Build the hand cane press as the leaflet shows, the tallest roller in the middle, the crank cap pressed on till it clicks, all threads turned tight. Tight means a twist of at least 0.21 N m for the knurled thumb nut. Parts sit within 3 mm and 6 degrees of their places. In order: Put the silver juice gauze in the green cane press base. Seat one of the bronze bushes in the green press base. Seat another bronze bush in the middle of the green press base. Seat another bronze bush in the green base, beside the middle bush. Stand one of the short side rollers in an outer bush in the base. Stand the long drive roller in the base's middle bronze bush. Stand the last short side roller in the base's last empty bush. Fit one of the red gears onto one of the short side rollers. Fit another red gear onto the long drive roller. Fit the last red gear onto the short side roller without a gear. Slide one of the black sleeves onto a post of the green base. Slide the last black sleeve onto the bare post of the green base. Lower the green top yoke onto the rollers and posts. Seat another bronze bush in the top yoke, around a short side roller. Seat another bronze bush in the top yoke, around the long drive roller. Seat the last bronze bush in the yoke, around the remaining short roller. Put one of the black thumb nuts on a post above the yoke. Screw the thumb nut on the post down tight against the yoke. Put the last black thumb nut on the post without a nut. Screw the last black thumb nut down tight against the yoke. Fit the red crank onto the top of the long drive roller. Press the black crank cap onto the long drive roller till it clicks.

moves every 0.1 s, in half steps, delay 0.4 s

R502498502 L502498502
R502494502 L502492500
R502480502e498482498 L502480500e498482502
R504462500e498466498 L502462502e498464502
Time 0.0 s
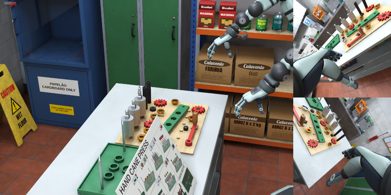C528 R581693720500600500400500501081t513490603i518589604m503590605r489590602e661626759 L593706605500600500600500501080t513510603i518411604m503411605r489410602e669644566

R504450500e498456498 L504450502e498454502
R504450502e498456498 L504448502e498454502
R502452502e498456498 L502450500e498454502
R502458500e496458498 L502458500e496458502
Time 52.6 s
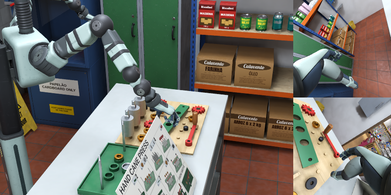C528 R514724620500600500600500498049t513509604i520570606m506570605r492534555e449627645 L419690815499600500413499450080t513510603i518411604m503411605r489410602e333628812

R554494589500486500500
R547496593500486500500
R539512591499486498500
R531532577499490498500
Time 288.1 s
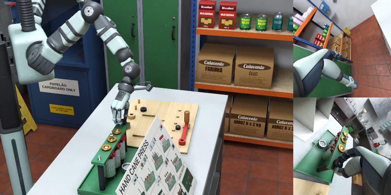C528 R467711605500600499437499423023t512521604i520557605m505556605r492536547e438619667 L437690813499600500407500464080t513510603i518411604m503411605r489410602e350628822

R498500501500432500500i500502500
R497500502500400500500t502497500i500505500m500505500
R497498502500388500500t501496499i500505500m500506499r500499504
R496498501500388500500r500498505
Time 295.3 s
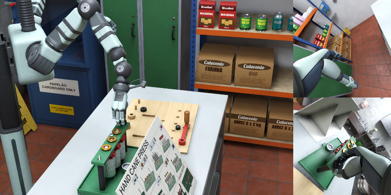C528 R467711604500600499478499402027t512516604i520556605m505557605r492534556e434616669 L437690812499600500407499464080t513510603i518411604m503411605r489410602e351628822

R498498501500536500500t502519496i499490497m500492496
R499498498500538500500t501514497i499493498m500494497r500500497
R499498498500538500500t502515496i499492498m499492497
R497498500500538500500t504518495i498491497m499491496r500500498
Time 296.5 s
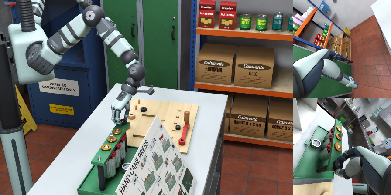C528 R467711604500600498424499435021t506520603i520553605m506554605r492534550e440621661 L436690812499600500407500464080t513510603i518411604m503411605r489410602e350628822

R498498497500522500500t516528489i497486495m501488494r500501499
hold
hold
Rt518528489r499501499
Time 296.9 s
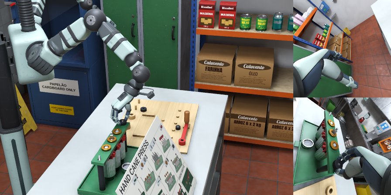C528 R466711604500600499410499457019t505521603i521553604m504553604r492535548e441623655 L436690813499600500407500464080t513510603i518411604m503411605r489410602e350628822

Rt513521494i498490496m499491496
Rt504506499i499497499m500497499r500500501
Rt499500500i500501500m500501500r501499501
Rt500499500
Ri500501500m500501500
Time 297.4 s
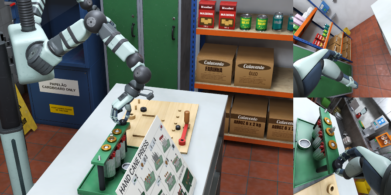C528 R466711605499600499407499463019t506521603i521554605m505553604r491536547e442624653 L436690813499600500407500464080t513510603i518411604m503411605r489410602e350628822

Rt502500500i500501500m500501500
Rt502497500i500504500m500503500
Rt505494500i500507500m500509500r500499502
Rt508492501i500508501m500511500r500499505
Rt507495501i499506500m500508500
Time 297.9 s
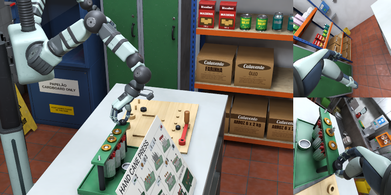C528 R466711604499600499407499463024t503519603i521555605m505555605r492535548e442624653 L436690812499600500407500464080t513510603i518411604m503411605r489410602e351628822

Rt504499501i499504500m500503500r499499505
hold
R498492501t501502500
R500466503500496500500r500500501
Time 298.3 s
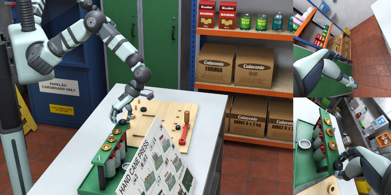C528 R466711604500600499407499463038t509512604i521562605m505564605r492534551e442624653 L437690812499600500407499464080t513510603i518411604m503411605r489410602e351628822

R501448512499488498500t501499500i500502500m500502500
R505466539499464498500
R511494567500442500500e480478579
R516516583500430500500e480486589
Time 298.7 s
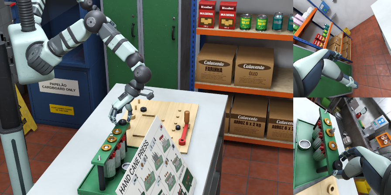C528 R467710604499600499407499463040t512513604i520565605m505565605r491533555e442624653 L437690812499600500407499464080t513510603i518411604m503411605r489410602e351628822

R519528587500426500500
R518532585500424500500
R518534582500424500500
R517532581502424499500
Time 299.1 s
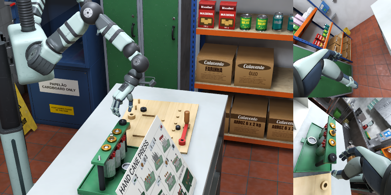C528 R469705614500600499423499437042t513512604i520567605m505567605r491533555e437619664 L436690812499600500407500464080t513510603i518411604m503411605r489410602e351628822

R518532582503426500500
R518532582500426500500e479502541
R518534585500424500500e486498518
R518532582502424499500e494496502
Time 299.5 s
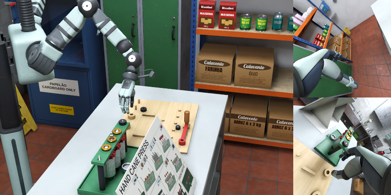C528 R473712632501600499468499405042t513512604i520567605m505567605r491533555e432617681 L436690813499600500407499464080t513510603i518411604m503411605r489410602e351628822

R519532581502426499500e498502507
R519532581500426500500e505506504
R518532582500424500500e508510504
R518534582502424499500e514512499
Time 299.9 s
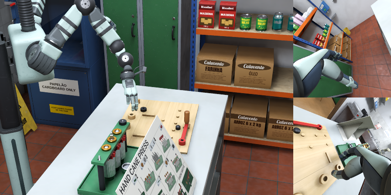C528 R477719651500600499524499403042t513512604i520567605m505567605r491533555e427617690 L436690813499600500407499464080t513510603i518411604m503411605r489410602e350628822

R518534582502426499500e521514491
R521532583502426499500
R520532578500428500500
R516538566500438500500
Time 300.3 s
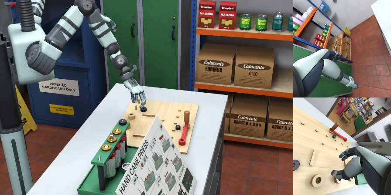C528 R482726669500600499572499430042t513512604i520567605m505567605r491533555e427618691 L436690813499600500407500464080t513510603i518411604m503411605r489410602e350628822

R511540550502452499500
R504526525503474500500
hold
hold
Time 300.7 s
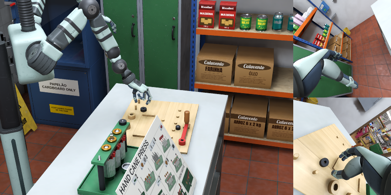C528 R486734686500600499597499477042t513512604i520567605m505567605r491533555e431621690 L436690813499600500407500464080t513510603i518411604m503411605r489410602e351628822

R498498497
R499502498
R501518494
R500532490
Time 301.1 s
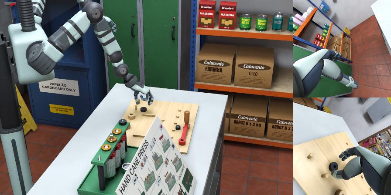C528 R487738691500600500600500493042t513512604i520567605m505567605r491533555e435625690 L437690813499600500407499464080t513510603i518411604m503411605r489410602e350628822

R498532491
R498526494
R498514497
hold
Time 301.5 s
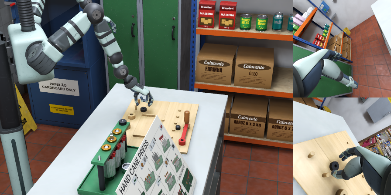C528 R487741691500600500600500493042t513512604i520567605m505567605r491533555e436627690 L436690813500600500407500464080t513510603i518411604m503411605r489410602e350628822

hold
Rt500502500i500498500m500498500
Rt500505500i500495500m500495500
hold
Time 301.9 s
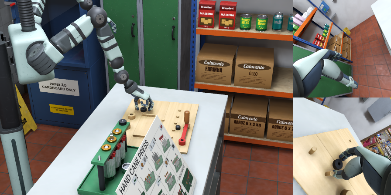C528 R487745690500600500600500493042t513512604i520567605m505567605r491533555e439631691 L436690813499600500407499464080t513510603i518411604m503411605r489410602e350628822

Rt500505500i500496500m500495500
Rt500504500i500496500m500495500
Rt500504500i500496500
Rt500504500i500496500m500496500
Rt500504500i500496500m500496500
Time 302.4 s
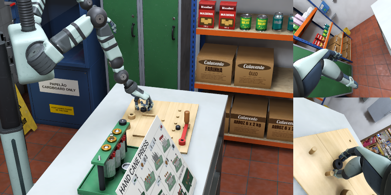C528 R487745690500600500600500493035t513515604i520563605m505563605r491533555e439631691 L436690813499600500407500464080t513510603i518411604m503411605r489410602e350628822

Rt500499500i500498500m500495500
Rt500504499m500499499
Rt501513497i499496499m500496498r500501498
Rt501520494i499493498m500494497r500500497
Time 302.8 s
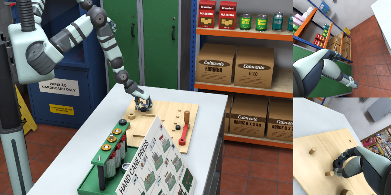C528 R487745690500600500600500493026t513519604i520558605m505558605r491533555e439631691 L436690813499600500407500464080t513510603i518411604m503411605r489410602e350628822

Rt501515496i499494498m500495498
Ri499492498m500493498r500500498
Rt501513497r500500498
Rr500500498
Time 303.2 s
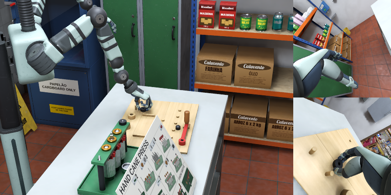C528 R487745690500600500600500493024t513521604i520558605m505557605r491534554e439631691 L436690813499600500407500464080t513510603i518411604m503411605r489410602e350628822

Rr500500498
R499492498
R500464497r500501498
R503440488
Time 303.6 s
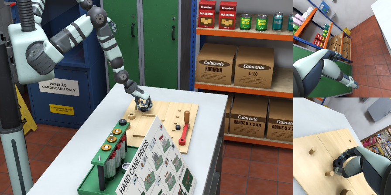C528 R487745690500600500600500493023t513522604i520558605m506557605r491534551e439631691 L436690813499600500407500464080t513510603i518411604m503411605r489410602e350628822

R511438456
R523452424
R531466406500502500500r500501499
R535474398
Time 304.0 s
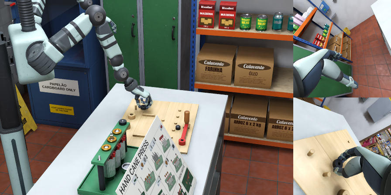C528 R488741690500600501600500493023t513521604i520557605m506557605r491534549e438629690 L437690813499600500407499464080t513510603i518411604m503411605r489410602e350628822

R531474393
R523474392
R511472393499502498500
R503472392
